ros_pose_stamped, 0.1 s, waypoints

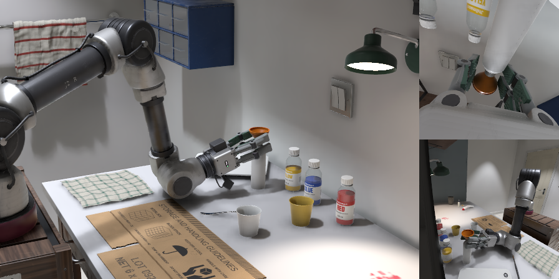R 973 90 133, 95 -4 30, 4 100 -1, 51. Camera 150 -1327 667, 41 86 -31, 90 -43 -1
pose: {position: {x: 0.9730, y: 0.0901, z: 0.1331}, orientation: {x: 0.010, y: 0.592, z: -0.018, w: 0.806}}
gripper: {position: 0.0509}

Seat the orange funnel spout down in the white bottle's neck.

pose: {position: {x: 0.9730, y: 0.0901, z: 0.1341}, orientation: {x: 0.013, y: 0.586, z: -0.015, w: 0.810}}
gripper: {position: 0.0821}
